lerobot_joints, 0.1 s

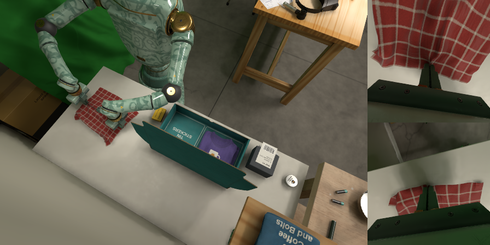R joints 90 29 -101 86 107 -88 -5, 532 -149 793, 0 0 -100, -100 1 0, 2. L joints 77 22 -79 77 102 -105 -10, 554 114 793, 0 0 -100, -99 11 0, 2. Torso joints 266. Base. Camera 792 599 1864, -36 -17 -92, -46 89 2
{"right_j1.pos": 90.3, "right_j2.pos": 29.3, "right_j3.pos": -101.0, "right_j4.pos": 86.2, "right_j5.pos": 107.3, "right_j6.pos": -87.6, "right_j7.pos": -4.6, "right_grip.pos": 2, "left_j1.pos": 77.2, "left_j2.pos": 21.6, "left_j3.pos": -79.3, "left_j4.pos": 76.7, "left_j5.pos": 101.8, "left_j6.pos": -104.8, "left_j7.pos": -9.6, "left_grip.pos": 2, "t1.pos": 265.6, "forward.pos": 0.0, "left.pos": 0.0, "turn_left.pos": 0.0}

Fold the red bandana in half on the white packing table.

{"right_j1.pos": 89.9, "right_j2.pos": 29.2, "right_j3.pos": -101.1, "right_j4.pos": 85.8, "right_j5.pos": 107.1, "right_j6.pos": -87.5, "right_j7.pos": -4.9, "right_grip.pos": 2, "left_j1.pos": 76.9, "left_j2.pos": 21.3, "left_j3.pos": -79.3, "left_j4.pos": 75.8, "left_j5.pos": 101.6, "left_j6.pos": -104.5, "left_j7.pos": -10.2, "left_grip.pos": 2, "t1.pos": 265.1, "forward.pos": 0.0, "left.pos": 0.0, "turn_left.pos": 0.0}
